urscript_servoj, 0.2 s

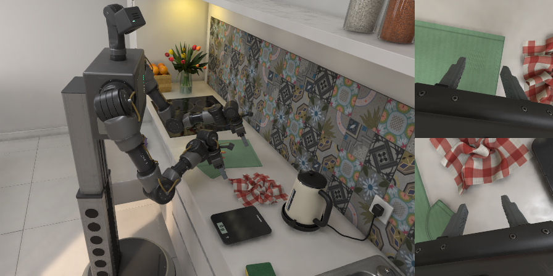R joints 19 5 -41 108 -3 -99 42, 504 -62 465, 43 1 -90, 2 -100 0, 62. L joints 28 0 -12 89 0 -91 13, 649 192 488, 44 1 -90, 2 -100 0, 64. Torso joints 944. Base. Camera 286 -1227 1323, 10 86 -50, 100 -8 6
servoj([0.3295, 0.0792, -0.7124, 1.8768, -0.0465, -1.7324, 0.7418]) # right
rq_move(112) # right
servoj([0.4890, 0.0017, -0.2089, 1.5559, -0.0052, -1.5944, 0.2312]) # left
rq_move(106) # left
set_torso([0.944])
set_base([0.000, 0.000, 0.0000])

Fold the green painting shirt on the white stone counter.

servoj([0.3484, 0.0527, -0.8081, 1.8339, -0.0448, -1.7313, 0.8173]) # right
rq_move(163) # right
servoj([0.5364, -0.0057, -0.2346, 1.4020, 0.0066, -1.4972, 0.2510]) # left
rq_move(163) # left
set_base([0.000, 0.000, -0.0004])
